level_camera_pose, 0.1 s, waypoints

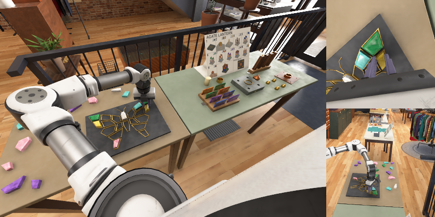R -99 542 483, 0 100 0, 100 0 3, 23. Base. Camera 575, 0 76 65, 100 0 0
R475636371500600500600500503023 B500500500

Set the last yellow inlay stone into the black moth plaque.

R475636371500600499600500502030
